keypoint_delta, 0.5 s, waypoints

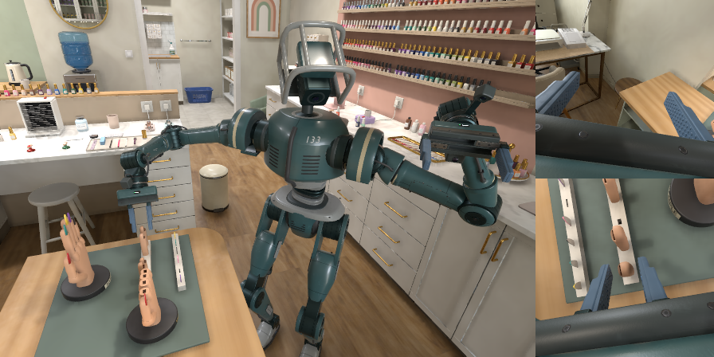R -364 563 746, 19 84 -51, -94 0 -34, 34. L 350 208 470, -36 23 -91, -93 2 37, 110. Base. Camera 652, 2 46 89, 100 -3 0

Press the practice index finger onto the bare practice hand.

R500513500500500500500500500 L500500500 B500500500
